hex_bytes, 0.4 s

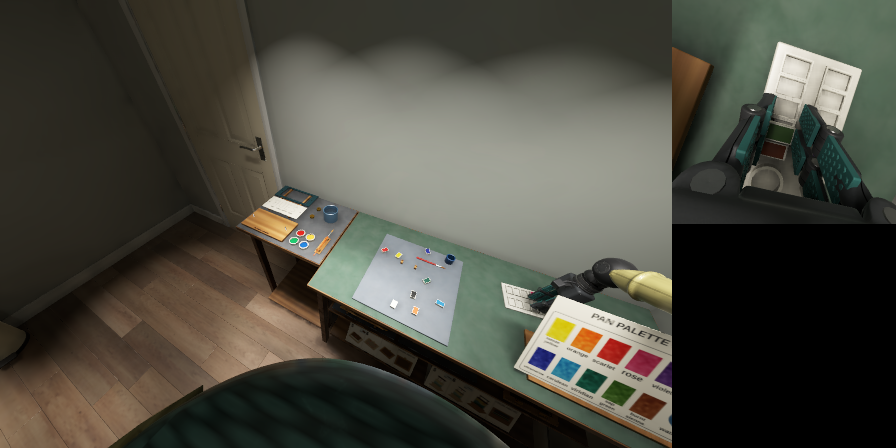R 742 771 392, -26 96 10, 35 0 94, 29. Camera 825, 0 69 72, 100 0 0

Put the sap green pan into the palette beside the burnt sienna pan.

7E57F1856800800801CAF
